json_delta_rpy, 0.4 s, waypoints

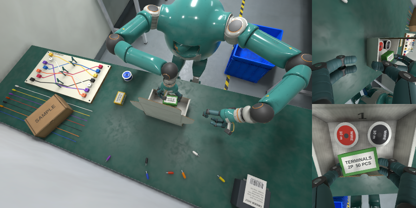R 488 -1 79, 8 -2 -100, 2 -100 2, 78, tips 0 -57 145, 12 37 139, -12 39 139. L 555 226 113, 6 -64 -77, -6 -77 63, 30, tips 0 24 129, 12 -23 130, -12 -22 130. Base. Camera 814 133 824, -33 -24 -91, -35 93 -12

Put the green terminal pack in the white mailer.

{"right": {"position": {"x": -2.4, "y": -0.8, "z": -41.0}, "rotation": {"roll": 0.3, "pitch": -0.2, "yaw": -0.1}, "grip": 0.51, "thumb": {"thumb_x": 0.0, "thumb_y": 1.5, "thumb_z": 0.5}, "index": {"index_x": 0.0, "index_y": -1.4, "index_z": 0.5}, "middle": {"middle_x": 0.0, "middle_y": -1.0, "middle_z": 0.5}}, "left": {"position": {"x": -0.2, "y": 0.0, "z": 0.4}, "thumb": {"thumb_x": 0.0, "thumb_y": -0.1, "thumb_z": 0.1}, "index": {"index_x": 0.0, "index_y": -0.3, "index_z": 0.1}, "middle": {"middle_x": 0.0, "middle_y": -0.3, "middle_z": 0.1}}, "base": {"forward": 0.1, "left": 0.0, "turn_left": 0.0}}
